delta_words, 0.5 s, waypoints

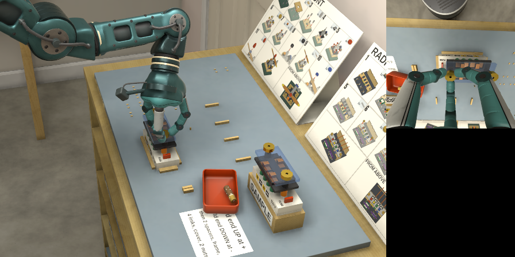R -50 798 1035, -1 100 0, 19 0 98, 19, tips 0 -18 151, 15 9 151, -15 9 151. Base. Camera 1737, 1 61 80, 100 -2 0

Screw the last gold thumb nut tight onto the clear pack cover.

R right 2 up 2 away 2 tipaway 0 close 15t500504498i496497498m505496498 B500500500
